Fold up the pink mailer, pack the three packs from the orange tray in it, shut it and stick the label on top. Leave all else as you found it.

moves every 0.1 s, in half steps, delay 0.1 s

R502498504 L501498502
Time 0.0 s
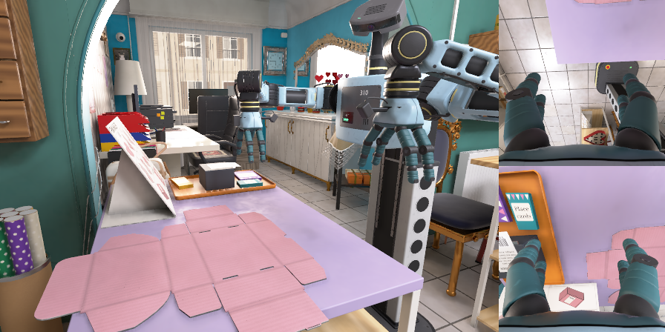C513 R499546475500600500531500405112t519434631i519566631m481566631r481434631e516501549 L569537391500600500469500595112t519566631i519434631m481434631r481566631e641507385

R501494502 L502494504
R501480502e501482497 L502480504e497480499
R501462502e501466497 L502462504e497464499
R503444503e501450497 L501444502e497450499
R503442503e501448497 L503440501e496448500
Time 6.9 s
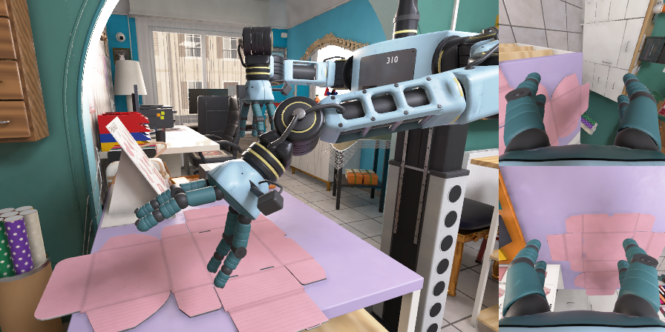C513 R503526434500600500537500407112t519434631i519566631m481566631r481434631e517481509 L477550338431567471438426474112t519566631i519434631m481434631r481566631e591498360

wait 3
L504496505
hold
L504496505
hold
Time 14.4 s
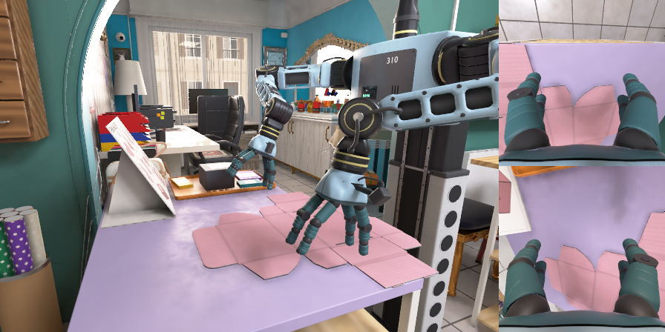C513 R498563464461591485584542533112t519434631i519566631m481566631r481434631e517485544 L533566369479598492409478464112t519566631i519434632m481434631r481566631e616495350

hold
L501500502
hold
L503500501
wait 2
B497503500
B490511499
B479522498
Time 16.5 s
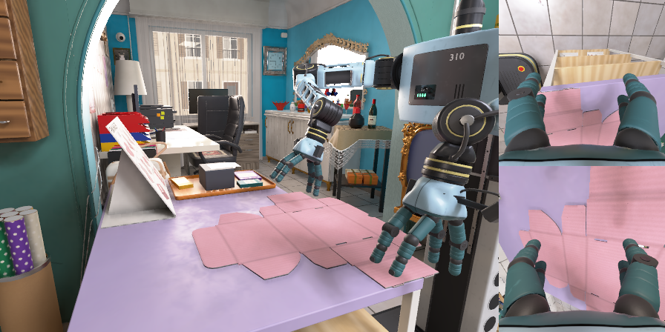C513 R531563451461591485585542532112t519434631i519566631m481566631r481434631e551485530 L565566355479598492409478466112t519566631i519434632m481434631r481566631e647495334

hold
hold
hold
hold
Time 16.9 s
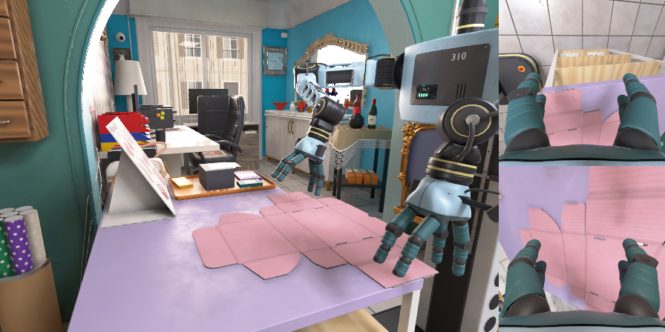C513 R532563450460591485585542532112t519434631i519566631m481566631r481434631e551485530 L565566354479598492409478466112t519566631i519434632m481434631r481566631e647495334

L503498501
hold
hold
R508502499499500498500t500509500i500491500m500490500r500509500 L481500506515458511500t500491500i500509500m500509500r500491500
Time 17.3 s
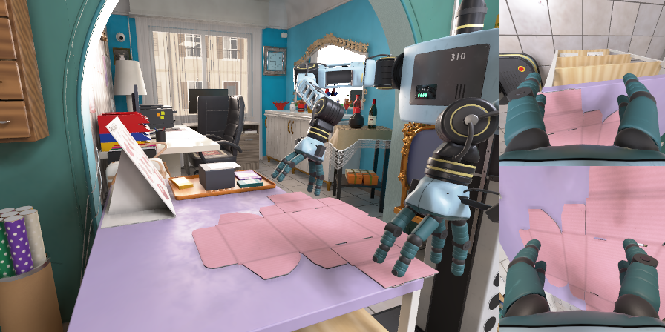C513 R532562450460591485585542532112t519434631i519566631m481566631r481434631e551485530 L565566354479597492409478466112t519566631i519434632m481434631r481566631e648495334

R514506496498500494500t500512500i500488500m500488500r500512500 L459500511533416521500t500488500i500512500m500512500r500488500
R519508494497500493500t500511500i500489500m500488500r500511500 L445500514548386528500t500489500m500511500r500488500
R521508493497500493500t500511500i500490500m500489500r500511500 L447498513555378527500t500499500i500502500m500503500r500497500
R522508495495498493500t500511500i500489500m500489500r500511500 L453496511560376525500t500490501i500515502m500516502r500484502
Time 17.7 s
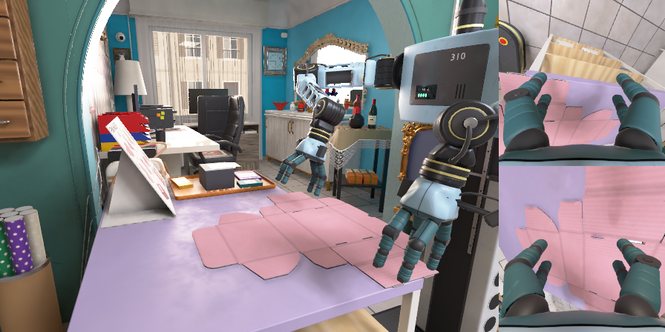C513 R534564449463592484586540531093t519446631i519555632m481555631r481445631e551486530 L559566356470596499437479425094t519554631i519445632m481445631r481555631e647498335

R522508495495498493500t500511500i500489500m500489500r500511500 L456494509566380523500t500497501i500504501m500505501r500495501
R522508495495498493500t500511500i500490500m500489500r500511500 L463492509563392517500t500487501i500518501m500518501r500481501
R521508493497500493500t500511500i500490500m500489500r500510500 L466490508560404514500t500503499i500496498m500495498r500505498e503506501
R521508493497500493500t500511500i500489500m500489500r500511500 L471490508566406512500r500507498e509508501
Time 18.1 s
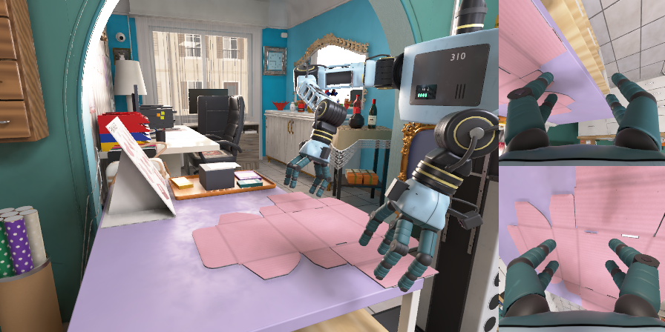C513 R537565448467592482587538531068t519459631i519543632m481543631r481457632e551487530 L551565357457590508501509400076t519547633i519455633m481456633r481543633e648501335

R521508493497500493500t500512500i500489500m500488500r500511500 L474488506574400511500e513506499
R521508493497500493500t500512500i500489500m500488500r500511500 L480488504583396507500e520514500
R522508495498498494500t500513500i500488500m500488500r500512500 L483488505588394504500e520514500
R522508495498498494500t500506499i500487499m500487499r500513499 L483490505593398500500
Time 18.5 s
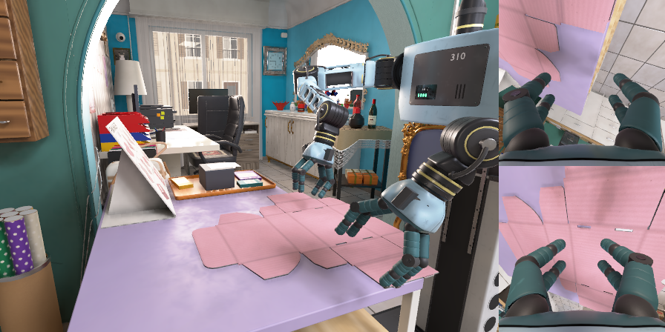C513 R541567447471594480589534530042t519473632i519531632m481530631r481469632e551488529 L546563358445582516552549430089t519553631i519448631m481448631r481552631e650502335

R522508495498500494500t500506499i500488499m500494499r500508499 L483490505599400498500m500499500
R521508493498500494500t500504500i500494500m500494500r500506500 L482490503604406494500
R521508493496500495500t500502499i500497499m500497499r500503499 L482490503605408491500
R521510493496498495500t500509497i500487495m500485495r500514495 L480492504608414488500
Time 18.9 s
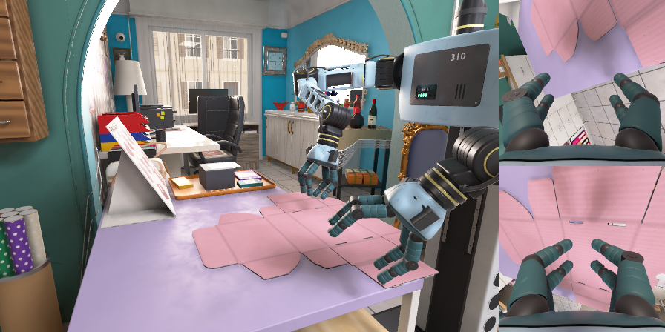C513 R545568446474594479590532530022t519481631i519520631m481520631r481480631e551489528 L542562359432569526573566516089t519553631i519447631m481447631r481553631e653505336

R522510495498500494500t500503499i500494498m500495498r500506498 L479494507611418486500
R522510495498500494500t500509498i500486496m500487496r500513496 L476498506614424483500
R522508495498500494500t500496502i500505503m500505503r500495503 L473500507616428482500
R520508496i500506503m500506503 L468502507605438482500
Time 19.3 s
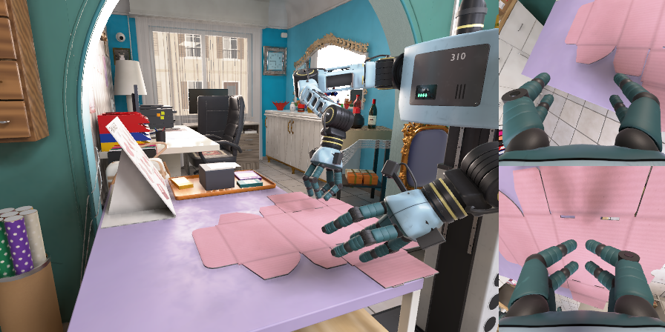C513 R548570444477595477591529530005t519488629i519510628m481510628r481490628e551490528 L537561360424555534554526580089t519553631i519447631m481447631r481553631e653510337

R520508496498500496500 L463504509596448482500e476538521
R522510495498500496500r500496501 L456508509599452478500e467544529
R521510493498500496500 L450512510611454475500e460554538
R521510493498498496500i500501500 L444516510620454472500
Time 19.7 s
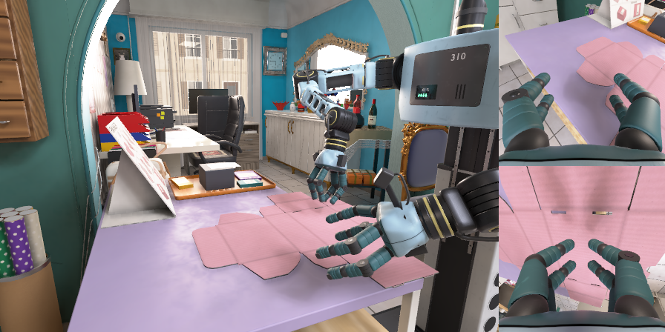C513 R552572443479595477591528530019t519482631i519517631m481518631r481482631e551492527 L530562361418542540526466590089t519553631i519447631m481447631r481553631e648517342

R521510493498498496500 L438522513626456469500
R522510495498500496500 L428524515629462466500e419560577
R520508496498500496500 L426526515622468466500e408554590
R514506498 L448520515587480475500
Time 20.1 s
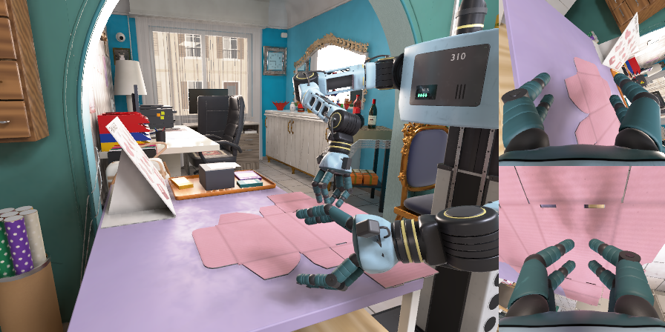C513 R555573442481595476592526530019t519482631i519518631m481518631r481482631e551493525 L520565362415526545501414551089t519553631i519447631m481447631r481553631e636527353

hold
L494502507514496496500
hold
hold
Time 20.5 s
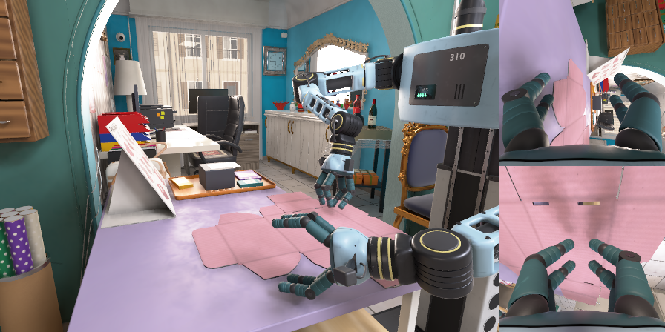C513 R556574442482595476592525530019t519482631i519518631m481518631r481482631e551494525 L514567364413519546491403524089t519553631i519447631m481447631r481553631e631529358

hold
hold
R501512502 L501500502
R502522504 L500500504
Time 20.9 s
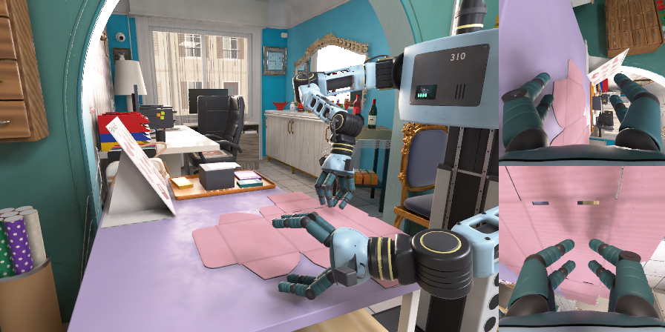C513 R556574442482595476592525530019t519482631i519518631m481518631r481482631e551494525 L514567364413519546491403524089t519553631i519447631m481447631r481553631e631529358

R502528504
R502526504 L499500507
R501522502 L499500509
R503516501 L497500514
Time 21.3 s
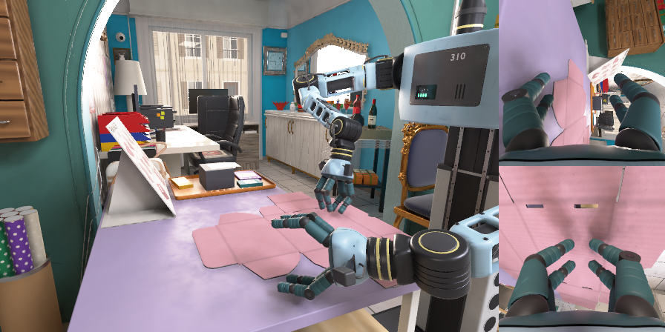C513 R556579442482595476592525530019t519482631i519518631m481518631r481482631e551496524 L514568364413519546491403524089t519553631i519447631m481447631r481553631e631529359

R501510502 L490500534
L481500558
L472500583
R501502502i500502501 L468498596
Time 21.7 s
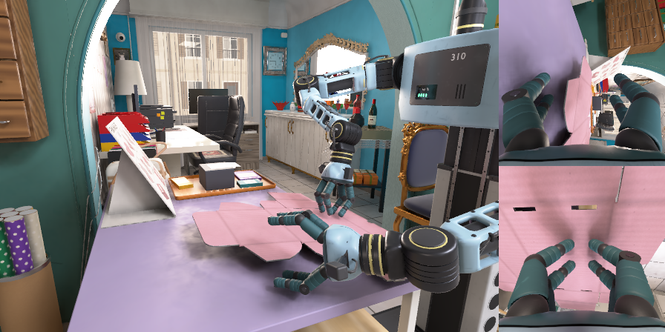C513 R556580442482595476592525530019t519482631i519517631m481518631r481482631e551497524 L512568370413519546491403524089t519553631i519447631m481447631r481553631e629531361

L475494580
R501498502 L485486552
R501486502 L495474524
R496472500496502502500 L500464511
